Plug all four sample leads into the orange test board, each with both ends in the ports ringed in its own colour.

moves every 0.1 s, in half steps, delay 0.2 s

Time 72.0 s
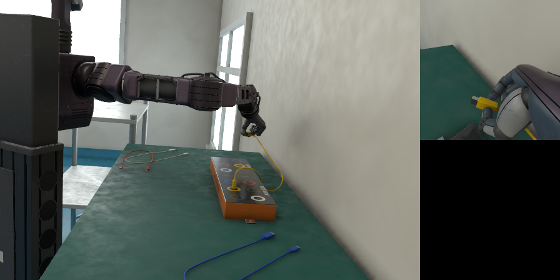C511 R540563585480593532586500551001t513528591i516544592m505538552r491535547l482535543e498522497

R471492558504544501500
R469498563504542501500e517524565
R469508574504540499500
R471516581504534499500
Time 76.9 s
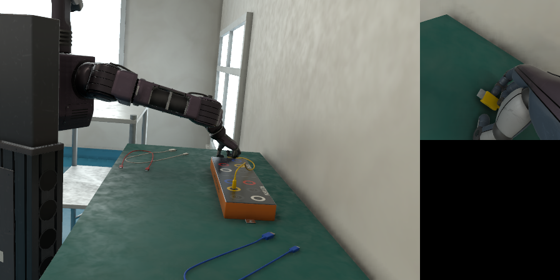C511 R526595619499598521600500504020t514517591i514562592m505537562r491534555l482533550e499540542

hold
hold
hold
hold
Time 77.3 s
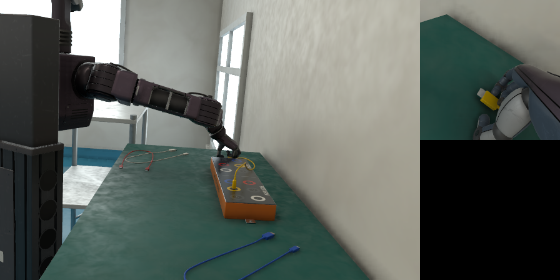C511 R526595619499598521600500504020t514517591i514562592m505537562r491534555l482533550e499540542

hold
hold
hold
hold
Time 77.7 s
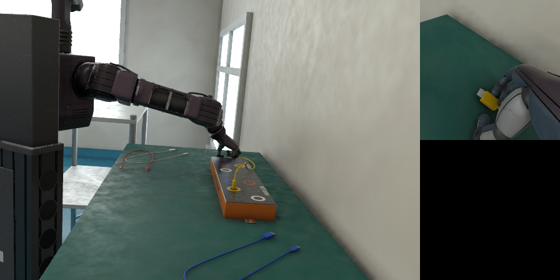C511 R526595619499598521600500504020t514517591i514562592m505537562r491534555l482533550e499540542

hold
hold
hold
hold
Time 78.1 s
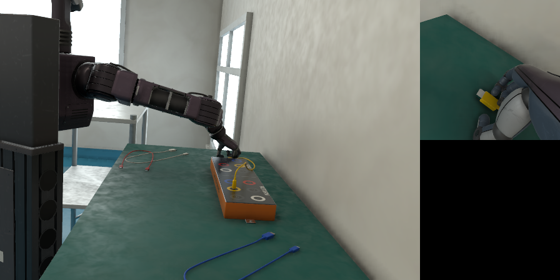C511 R526595619499598521600500504020t514517591i514562592m505537562r491534555l482533550e499540542

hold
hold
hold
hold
